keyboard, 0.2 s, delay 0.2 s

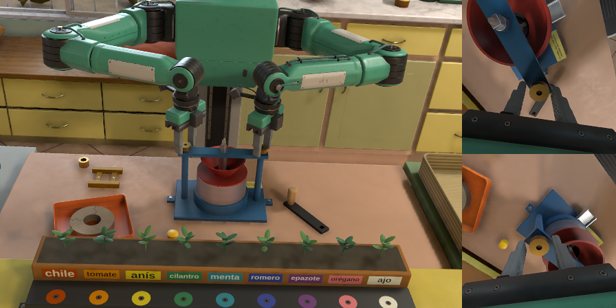R -70 819 1250, 0 100 0, 58 0 82, 43. L 137 818 1256, 0 100 1, 57 -1 82, 41. Base. Camera 1791, 4 56 83, 100 -6 0

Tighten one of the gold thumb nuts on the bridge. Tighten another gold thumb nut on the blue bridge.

R> e1 x23 L> e1 x41
